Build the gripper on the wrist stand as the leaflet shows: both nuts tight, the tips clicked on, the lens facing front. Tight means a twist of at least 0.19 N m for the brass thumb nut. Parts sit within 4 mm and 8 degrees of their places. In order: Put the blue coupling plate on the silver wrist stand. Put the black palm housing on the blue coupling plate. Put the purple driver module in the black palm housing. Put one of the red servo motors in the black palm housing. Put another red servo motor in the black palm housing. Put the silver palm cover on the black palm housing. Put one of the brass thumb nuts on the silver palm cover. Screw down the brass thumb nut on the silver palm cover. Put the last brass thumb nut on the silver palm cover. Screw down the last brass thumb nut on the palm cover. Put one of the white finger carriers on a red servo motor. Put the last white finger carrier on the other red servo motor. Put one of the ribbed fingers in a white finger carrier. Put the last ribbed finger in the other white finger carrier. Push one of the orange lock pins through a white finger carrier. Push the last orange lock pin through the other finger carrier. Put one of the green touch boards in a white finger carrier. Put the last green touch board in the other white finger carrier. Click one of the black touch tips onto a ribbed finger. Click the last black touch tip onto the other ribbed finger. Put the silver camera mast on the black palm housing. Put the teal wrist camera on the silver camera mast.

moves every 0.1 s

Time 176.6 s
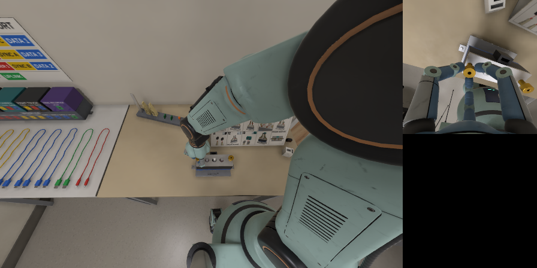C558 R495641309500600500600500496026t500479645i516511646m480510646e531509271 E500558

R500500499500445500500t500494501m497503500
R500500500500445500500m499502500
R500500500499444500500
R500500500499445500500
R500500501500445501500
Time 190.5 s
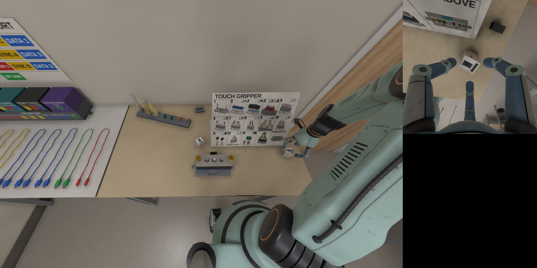C558 R618656328500600500595500469058t500463647i532519647m468519647e585523289 E500558

hold
hold
R500508500
R500516500
R500519500
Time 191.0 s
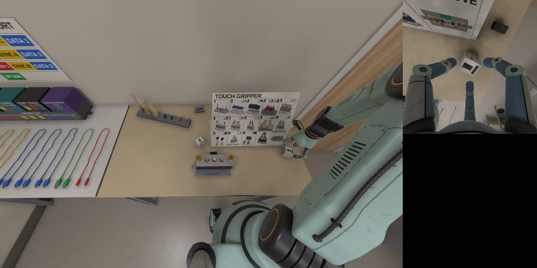C558 R617659328500600500595500469059t500463647i532519647m468519647e586525291 E500558

R500515500
R499509500
hold
hold
Rt500505500i495497500m505498500
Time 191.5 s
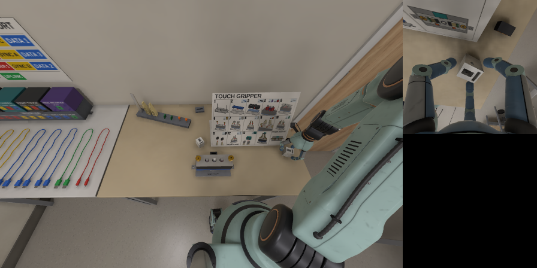C558 R617664328500600500595500469059t500463647i532519647m468519647e588527293 E500558

hold
Rt500505500i495497500m505497500
Rt500505500i495497500m504497500
Rt500505500i495497500m504497500
Rt500505500i495497500m504497500
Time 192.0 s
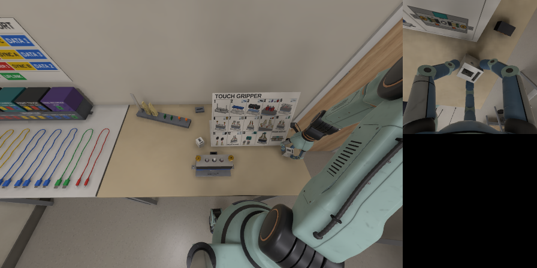C558 R617664328500600500595500469043t500471647i525515647m474515647e588527293 E500558

Rt500505500i495497499m505497500
Rt500505500i499499499m502499500
Rt500502499i495497498m504498498
Rt500506497i490494496m509495496
Rt500509496i484491494m515492494
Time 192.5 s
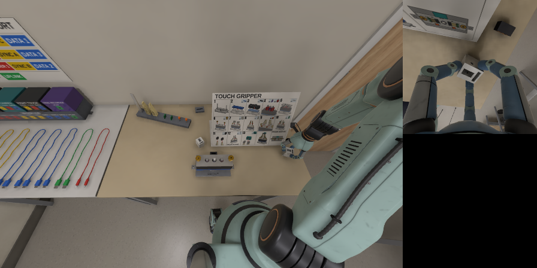C558 R617664328500600500595500469036t500475646i522512647m476513646e588527293 E500558

Rt500510496i485492493m514493494
Rm514493494
hold
Ri486494494m514494494
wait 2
R500498500
